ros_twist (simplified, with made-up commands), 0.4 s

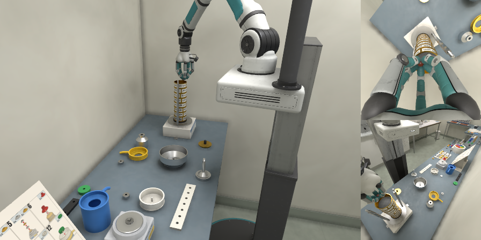R 501 -342 371, 0 0 -100, 99 15 0, 11, tips 0 -15 147, 14 -4 148, 8 11 146, -8 10 147, -14 -4 148. Base. Camera -40 1046 749, 34 -85 -41, -92 -38 1

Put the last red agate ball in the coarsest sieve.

twist: {linear: {x: 0.050, y: 0.010, z: -0.062}, angular: {x: 0.00, y: 0.00, z: 0.00}}
gripper: {position: 0.000}
thumb: {thumb_x: 0.000, thumb_y: 0.000, thumb_z: 0.000}
index: {index_x: 0.000, index_y: 0.000, index_z: 0.000}
middle: {middle_x: 0.000, middle_y: 0.000, middle_z: 0.000}
ring: {ring_x: 0.000, ring_y: 0.000, ring_z: 0.000}
little: {little_x: 0.000, little_y: 0.000, little_z: 0.000}
cmd_vel: {linear: {x: 0.000, y: 0.000}, angular: {z: 0.000}}
